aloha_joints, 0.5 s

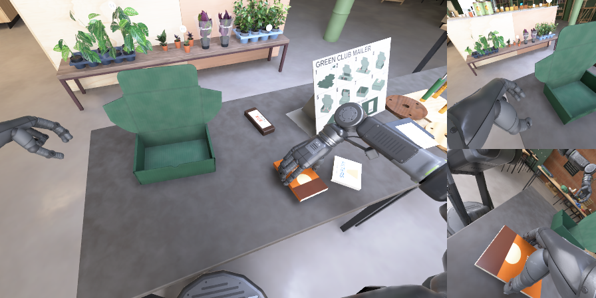R joints 38 60 -41 88 106 -87 -90, 389 -320 44, -1 5 -100, -26 97 5, 96, tips 17 -14 122, 21 103 125, 4 101 125, -13 100 121, -28 97 106. L joints 63 78 -63 100 96 -45 28, 502 343 190, 1 -51 -86, -100 -3 1, 46, tips 15 -16 124, 24 -77 125, 7 -77 125, -10 -41 67, -22 -39 59. Torso joints 290. Base. Head -10 48. Camera 90 -14 596, 63 -12 -77, -17 -98 1
[1.103, 1.353, -1.091, 1.737, 1.674, -0.781, 0.487, 0.48, 0.015, -0.016, 0.124, 0.024, -0.077, 0.125, 0.007, -0.077, 0.125, -0.010, -0.041, 0.067, -0.022, -0.039, 0.059, 0.667, 1.041, -0.721, 1.532, 1.843, -1.510, -1.563, 1.00, 0.017, -0.014, 0.122, 0.021, 0.103, 0.125, 0.004, 0.101, 0.125, -0.013, 0.100, 0.121, -0.028, 0.097, 0.106, 0.290, 0.000, 0.000, 0.000, -0.175, 0.838]

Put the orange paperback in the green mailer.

[1.103, 1.353, -1.091, 1.737, 1.675, -0.781, 0.487, 0.48, 0.015, -0.017, 0.124, 0.024, -0.077, 0.125, 0.006, -0.077, 0.125, -0.010, -0.041, 0.066, -0.022, -0.039, 0.058, 0.754, 1.045, -0.724, 1.768, 1.752, -1.300, -0.973, 0.89, 0.012, -0.002, 0.124, 0.021, 0.093, 0.127, 0.004, 0.092, 0.125, -0.012, 0.095, 0.122, -0.028, 0.097, 0.106, 0.290, 0.000, 0.000, 0.000, -0.174, 0.838]
